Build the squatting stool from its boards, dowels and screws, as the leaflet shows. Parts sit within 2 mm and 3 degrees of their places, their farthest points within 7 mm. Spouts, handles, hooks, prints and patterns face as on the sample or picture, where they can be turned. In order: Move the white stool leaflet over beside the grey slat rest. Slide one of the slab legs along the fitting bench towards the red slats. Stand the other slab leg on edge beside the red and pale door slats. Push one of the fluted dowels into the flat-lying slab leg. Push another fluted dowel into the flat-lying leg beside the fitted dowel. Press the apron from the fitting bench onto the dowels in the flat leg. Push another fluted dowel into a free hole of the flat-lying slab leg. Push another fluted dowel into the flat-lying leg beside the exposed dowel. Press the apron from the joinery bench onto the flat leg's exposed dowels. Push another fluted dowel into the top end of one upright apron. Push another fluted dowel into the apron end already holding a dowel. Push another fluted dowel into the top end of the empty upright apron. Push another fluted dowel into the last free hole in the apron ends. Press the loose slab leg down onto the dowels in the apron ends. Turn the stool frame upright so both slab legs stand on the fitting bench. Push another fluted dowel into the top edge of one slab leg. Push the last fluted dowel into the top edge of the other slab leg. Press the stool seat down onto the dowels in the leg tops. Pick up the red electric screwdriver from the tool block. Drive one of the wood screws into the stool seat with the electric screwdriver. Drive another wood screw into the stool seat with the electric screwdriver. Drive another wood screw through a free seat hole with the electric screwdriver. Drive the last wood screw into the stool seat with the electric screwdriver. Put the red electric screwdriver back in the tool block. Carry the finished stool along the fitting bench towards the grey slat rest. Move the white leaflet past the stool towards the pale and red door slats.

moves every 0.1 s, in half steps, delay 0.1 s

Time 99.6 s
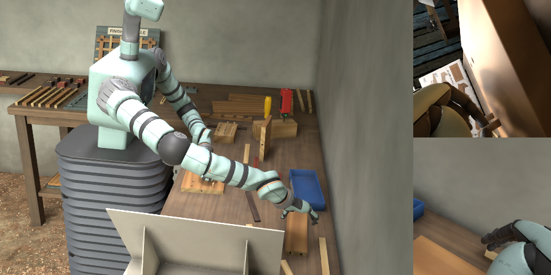C524 R573705560509591541598500480081t513493604i518587605m503587605e478639545 L511713632566548442566500575000t515471590i516455592m505463556e481688745

hold
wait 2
L499500502
Lt501499500
L499500502i500501500
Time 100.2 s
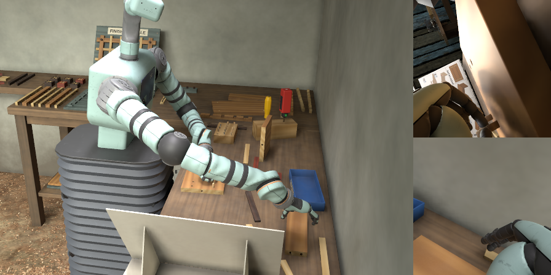C524 R573705560509591541598500480081t513493604i518587605m503587605e478639545 L511714632566548442566500575000t514471590i516455592m505463556e481688745

Lt500501500i500499500
Lt500502500i500498500
Lt500503500i500497500
Lt500503500i500497500
Lt499506500i499492500m500500502
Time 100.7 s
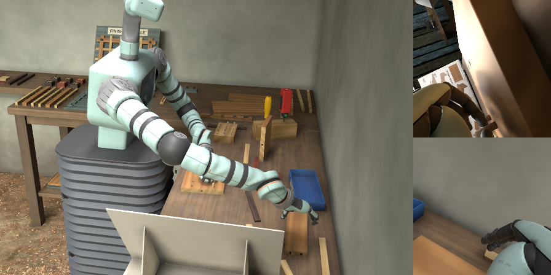C524 R573705560509591541598500480081t513493604i518587605m503587605e478639545 L511714632566548442566500575001t515472590i516453592m505463556e481688745

Lm500500504
Lt500502500i499494500m500500504
Lm500500504
hold
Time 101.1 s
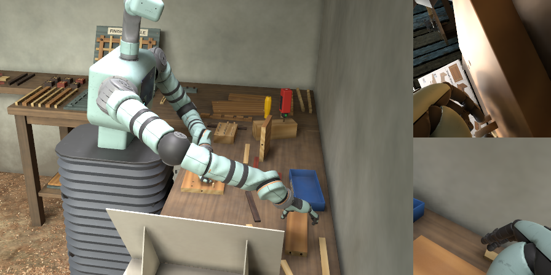C524 R573705560509591541598500480081t513493604i518587605m503587605e478639545 L511714632566548442566500575010t514477590i515445592m505463560e481688745

hold
L499496502
hold
L499496502
hold
L499494502
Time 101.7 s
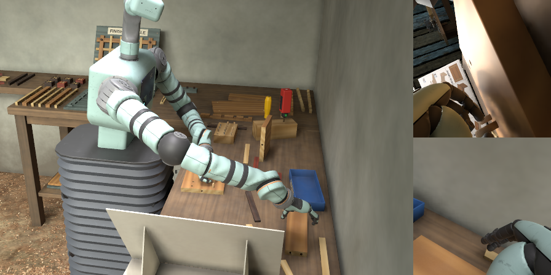C524 R573705560509591541598500480081t513493604i518587605m503587605e478639545 L511714632566548442566500575010t514476590i515444592m505463562e481688745

L499486502
L499478502
L499464502
L499454502
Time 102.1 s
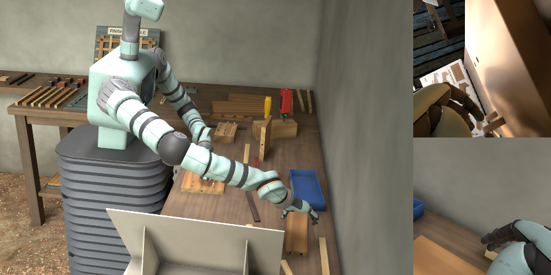C524 R573705560509591541598500480081t513493604i518587605m503587605e478639545 L511710632566548442566500575010t514476590i515444592m505463562e481688745

L499460502
L499472502
L499484502
hold
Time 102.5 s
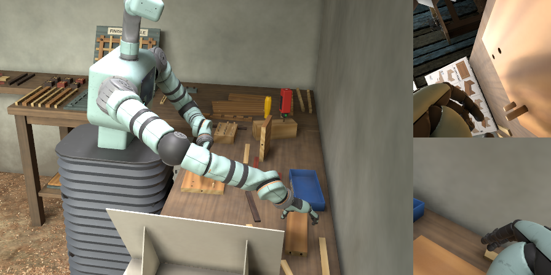C524 R573705560509591541598500480081t513493604i518587605m503587605e478639545 L511703632566548442566500575010t514476590i515444592m505463562e483687745

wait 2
Lt500501501i499499501m500500501
Lt500506507i499492508m499499510
Lt500518513i500480513m499489528
Lt500527513i503472511m498463540
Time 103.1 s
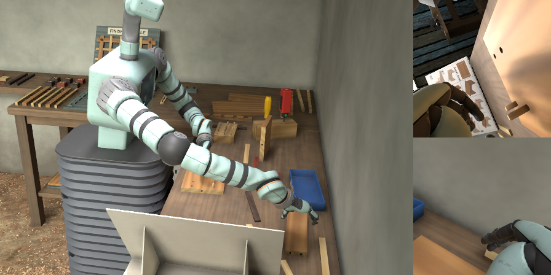C524 R573705560509591541598500480081t513493604i518587605m503587605e478639545 L511703632566548442566500575016t515480594i514439597m505464568e483687745

Lt499527506i504477504m499451532
Lt498517500i502488499m499462515
Lt498509498i502496499m500477502
Lt499504499i501497499m500490499
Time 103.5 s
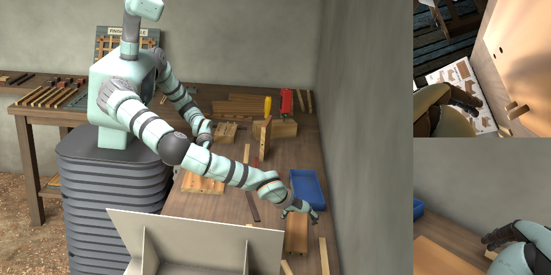C524 R573705560509591541598500480081t513493604i518587605m503587605e478639545 L511703632566548442566500575079t513508604i517414605m503418606e483687745

hold
hold
L497496500502498504500t500493501i500503500m500503500
L497494500505498510500t500487501i500508500m500509500
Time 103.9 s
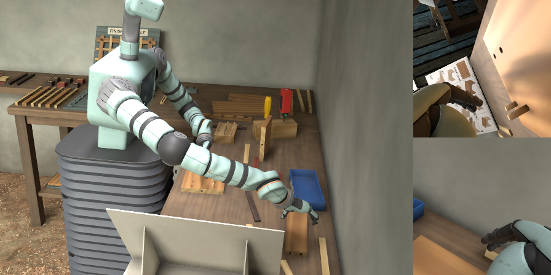C524 R573705560509591541598500480081t513493604i518587605m503587605e478639545 L511703632566548442566500575080t513510603i518413605m503411605e483687745

L498492499508496515500t500485501i500511500m500513500
L497490497512492523500t500487500m500512500e510502477
L497488497515490529500t500488500i500509499m500512500e517500472
L498488496516490530500t500487500i500512500m500512500e526492473
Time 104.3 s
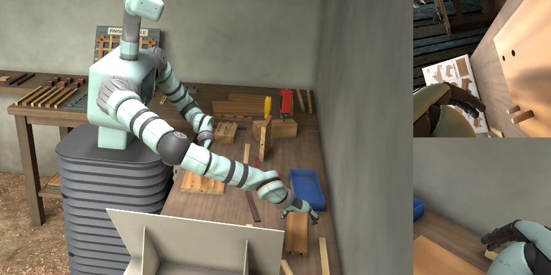C524 R573705560509591541598500480081t513493604i518587605m503587605e478639545 L510702632560562449562504579057t513494604i518424605m503424605e485687742

L498488496515490532500t500485500i500513500m500512500e531488471
L500488497515490532500t500488500i500512500m500512500e532486472
L498488496516490530500t500492500i500512500m500512500
L498488496516490530500t500499500i500502500m500501500
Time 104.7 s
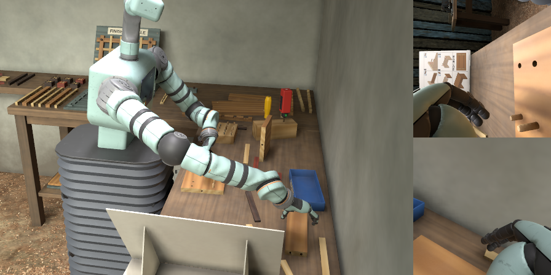C524 R573705560509591541598500480081t513493604i518587605m503587605e478639545 L510701631547580462554508584027t513479605i517439605m503439605e491685736

L500490497515492532500t500501500i500501500m500501500
L500490497515492532500t500501500i500501500m500501500
L500490497515490532500t500496499i500505500m500504500
L500490497515490532500t500498500i500502500m500502500
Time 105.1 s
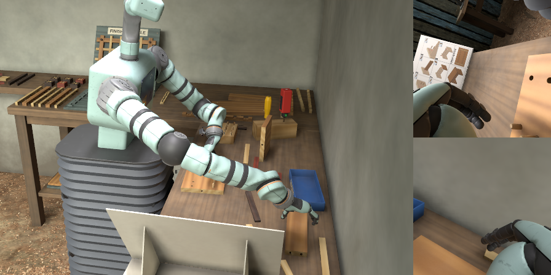C524 R573705559509591541598500480081t513493604i518587605m503587605e478639545 L509700630528593475546510588023t513478605i517443605m503442605e498680731

L498490496516490530500t500498500i500501500
L497492497516490530500t500495499i500503499m500502499
L498502499515492529500t500499500i500501500m500501500
L501512498512492523500t500496499i500504499m500502499
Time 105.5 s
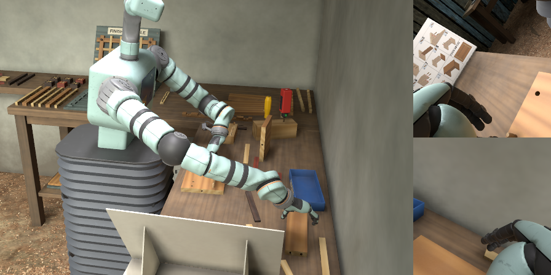C524 R573705559509591541598500480081t513493604i518587605m503587605e478639545 L509699630506599489536508593016t513474604i517446605m504445605e505674726

L500520500505496512500t500502500i500499500m500501500
L499522502e486516495
L497514503500500500500i500498501m500500501
Lt500501501
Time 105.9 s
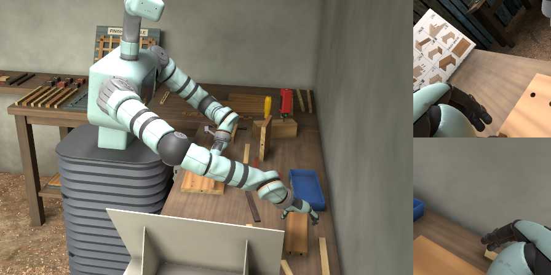C524 R573705559509591541598500480081t513493604i518587605m503587605e478639545 L509704630497600493533508594016t513475604i517446605m504446605e505675724

hold
hold
L500502500
L500508500
L499512502
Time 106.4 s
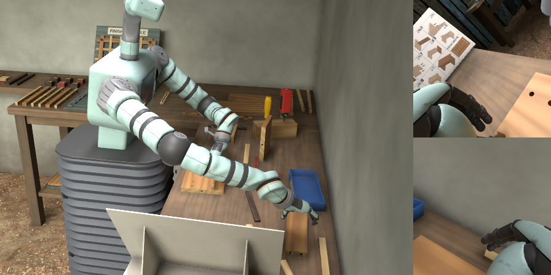C524 R573705559509591541598500480081t513493604i518587605m503587605e478639545 L509705630497600493533508594017t513476605i517445606m504445605e504675724

L499514504
L499520504
L500526506
L500530506t500501500
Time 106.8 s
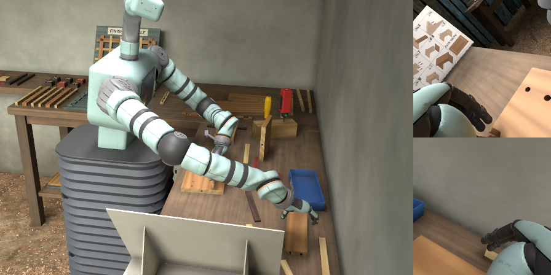C524 R573705559509591541598500480081t513493604i518587605m503587605e478639545 L509708630498600493533508594017t513475605i517445606m504445605e503677724

L500532506
L499530504t500503501
L499530502t500505502
hold
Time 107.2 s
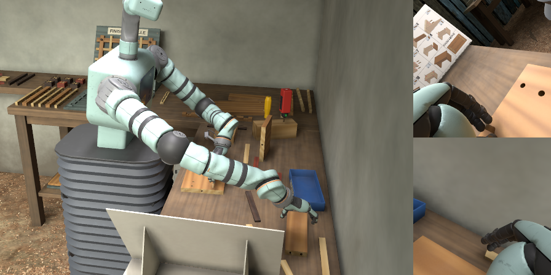C524 R573705560509591541598500480081t513493604i518587605m503587605e478639546 L509710631498600493533507594013t512471603i517445606m504445605e502677724

Lt501508503
R501500498 L500526500
R501508498 L498516499t501509503
R500522497 L497502500t501510503
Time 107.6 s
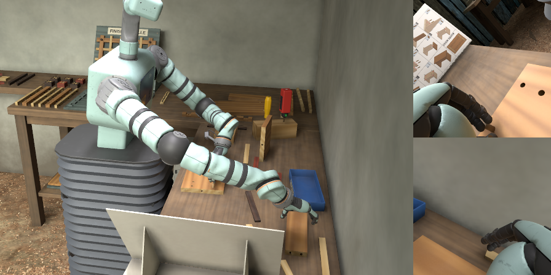C524 R573705560509591541598500480081t513493604i518587605m503587605e478640546 L509710631498600493533507594013t513471603i517445606m504445605e502677724

R500538497 L497472503t501511503
R499548502502500501500 L498442511497498500500
R496538505 L504440544497494500500t499500500e513478540
R496522505t500504500i500498500m500498500 L514458578500494500500t499495499e501482569
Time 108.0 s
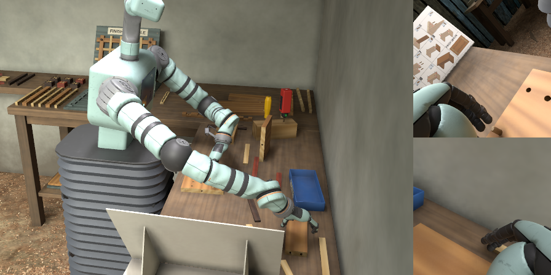C524 R574714559508590542598501480081t513493604i518587605m503587605e479646549 L509704631498600493533507594023t514481606i517445606m504445605e505674725

R496508505498502499500t500506500i500496500m500495500 L517472597502494501500e492484583
Ri500496500 L520480599502492501500
Rt500505500i500495500m500495500 L520484599503492500500
Rt500505500i500495500m500495500 L521484598503492500500
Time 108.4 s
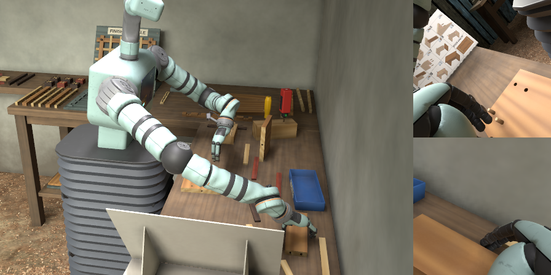C524 R573718560509590542598500480073t513498604i518583605m504584605e480649551 L513697650498600493527507596019t513477605i517445606m504445605e503671743

R497498500t500506500i500495500m500495500 L521482598502492501500
Rt500501500i500495500m500495500 L520482599502492501500
Ri500495500m500495500 L520484599503492500500e461468572
Ri501500500m499495500 L520484599503492500500e458468567
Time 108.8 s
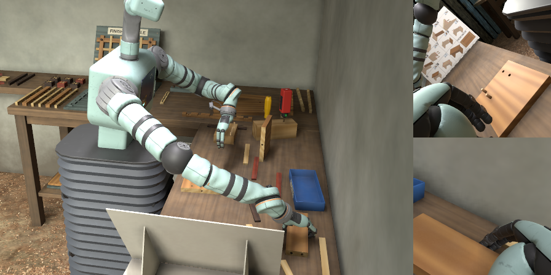C524 R574718559509590542598500480064t513502604i518577605m504580605e480649551 L518693672499600494521506598018t513477605i517445606m504445605e497663762

Ri500501500m499495500 L520482599503492500500e458462564
Rm499495500 L521482598503492500500
Rm500498500 L521482598503492500500
Rt500509500i500494500m500498500 L519484596503492500500
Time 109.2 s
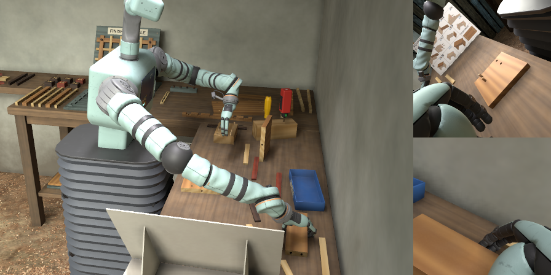C524 R573718559509590542598500480064t513500604i518577605m503576605e480649551 L523690693500600495515505599018t513477605i517445606m504445605e487655777

Rt500518500i500489500m500495500 L519484596503492500500
Rt501524499i500486500m500493500 L519482596502492501500
Rt501522499m500492500 L519482596502492501500
Rt501522498i499485499m500490499 L519484596503492500500e469468521
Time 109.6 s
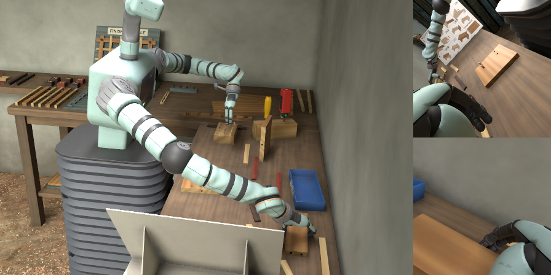C524 R573718559509590542598500479060t513503604i518575605m504576605e480649551 L527686715500600496508504600018t513477605i517445606m504445605e476645787

L519482596503492500500e473472516
L518482595503492500500
L517484590503494500500
L514486578503494500500
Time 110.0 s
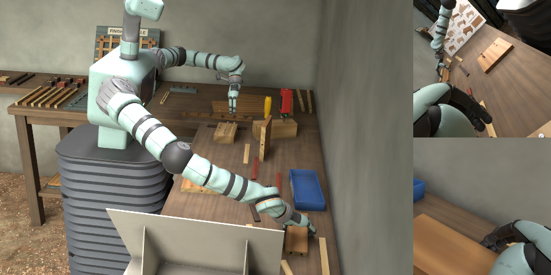C524 R574718560509590542598500480060t513503604i517575605m504576605e480649551 L532683737500600497502503600018t513477605i517445606m504445605e469637791

L510490556503494500500
L505492534
L501494514
hold
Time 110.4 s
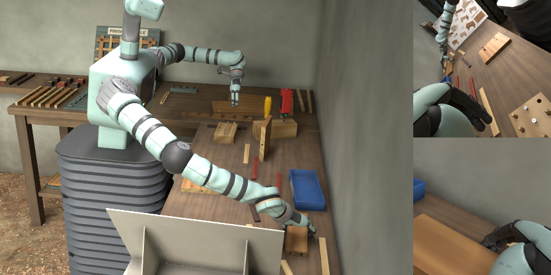C524 R573718560509590542598500479060t513503604i517575605m503575605e480649551 L535681750500600497499503600018t513477605i517445606m504445605e467634792

hold
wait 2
R497500500
L497498497
R496500499
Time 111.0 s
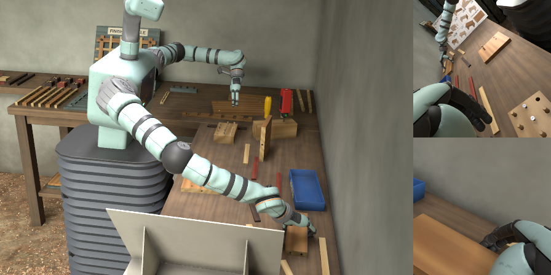C524 R574718560509590542598500479060t513503604i517575605m504575605e480649551 L535681750500600498499502600018t513477605i517445606m504445605e467634792

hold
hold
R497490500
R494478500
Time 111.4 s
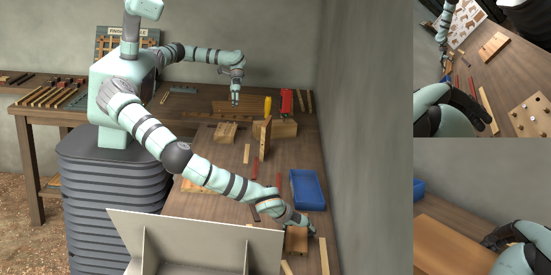C524 R573718560509590542598500480060t513503604i517575605m504575605e480649551 L535681750500600498499502600018t513477605i517445606m504445605e467634792

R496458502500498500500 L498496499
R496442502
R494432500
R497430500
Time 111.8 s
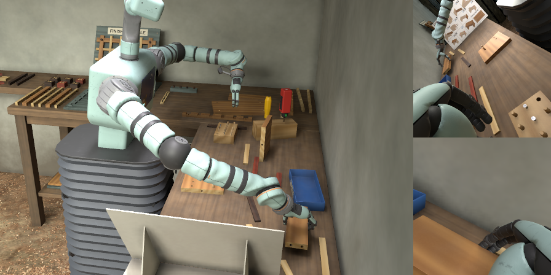C524 R573709560508591542598500480060t513503604i517575605m503575605e478643547 L535681750500600498499502600018t513477605i517445606m504445605e467634792

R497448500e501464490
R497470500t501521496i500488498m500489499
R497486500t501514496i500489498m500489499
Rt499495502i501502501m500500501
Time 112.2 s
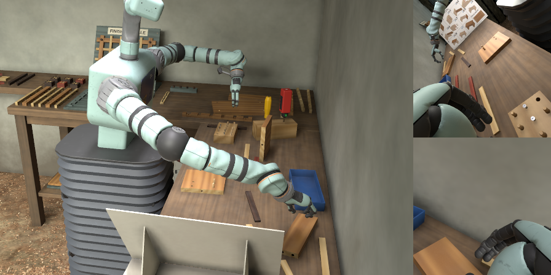C524 R573699560508591542598500480021t514527602i517558604m503564604e477635544 L535681750500600498499502600018t513477605i517445606m504445605e467634792

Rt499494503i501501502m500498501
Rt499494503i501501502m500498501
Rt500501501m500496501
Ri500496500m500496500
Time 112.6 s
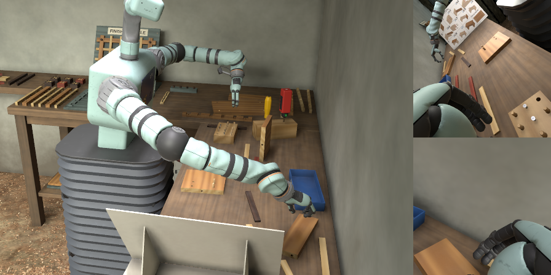C524 R573699560508591542598500480022t513524604i518557605m503560605e477635544 L535681750500600498499502600018t513477605i517445606m504445605e467634792

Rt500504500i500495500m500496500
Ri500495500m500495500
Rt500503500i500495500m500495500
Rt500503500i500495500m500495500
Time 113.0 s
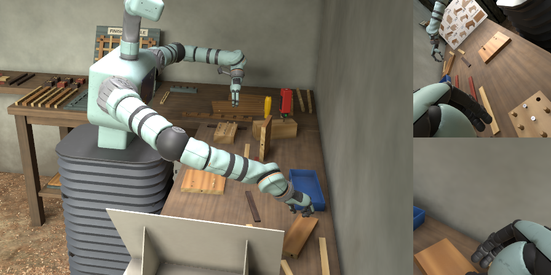C524 R573699560508591542598500480013t513528604i518552605m503555605e477635544 L535681750500600498499502600018t513477605i517445606m504445605e467634792

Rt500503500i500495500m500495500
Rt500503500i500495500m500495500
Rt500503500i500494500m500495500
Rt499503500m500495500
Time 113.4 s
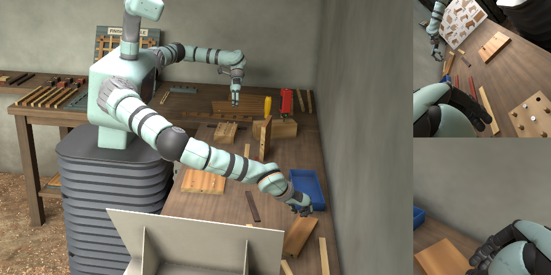C524 R573699560508591542598500480004t513531604i518546606m504549605e477635544 L535681750500600498499502600018t513477605i517445606m504445605e467634792

Rt499497500i500501500m500502500
R498500499500504500500t500491500i500512499m500509500
R498504496500510500500t500485500i500518500m500515500
R498512493500518500500t500482500i500521499m500517500
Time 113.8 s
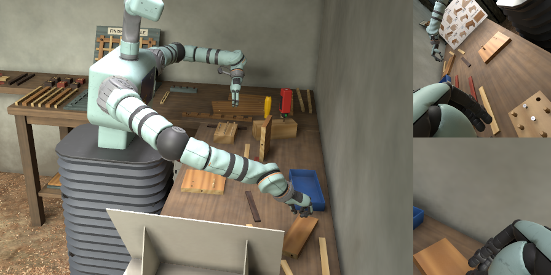C524 R573700560509591542598501478010t513527604i518548606m503552605e477635544 L535681750500600498499502600018t513477605i517445606m504445605e467634792

R499520492498526499500t500481500i500521499m500518500
R499522492498528499500t500481500i500519499m500518500
R499522492500528500500t500481500i500519500m500518500
R500516494500522500500t500484500i500515500m500516500
